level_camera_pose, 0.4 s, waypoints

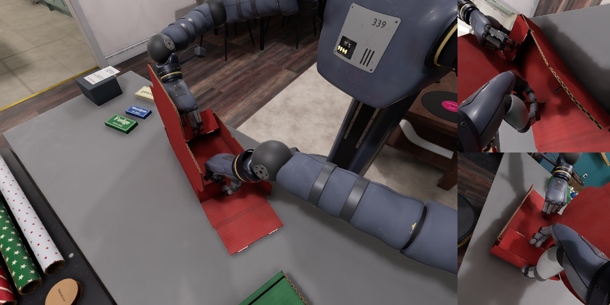R -131 462 514, 1 100 -5, 45 -5 -89, 50, tips 15 14 125, 24 78 125, 7 79 124, -10 41 63, -21 40 57. L -45 501 318, -32 93 -16, 53 4 -85, 0, tips 16 -34 107, 20 -48 105, 6 -49 65, -10 -43 56, -22 -41 51. Base. Camera 526, -4 75 66, 100 5 0
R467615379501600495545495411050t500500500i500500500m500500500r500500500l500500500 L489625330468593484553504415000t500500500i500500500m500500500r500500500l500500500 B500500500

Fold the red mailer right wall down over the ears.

R465621381497600507545507411034t500510499i499490500m499490500r500500499l500500498 L488627329469594485554504416000t503481490i502510492m500502500
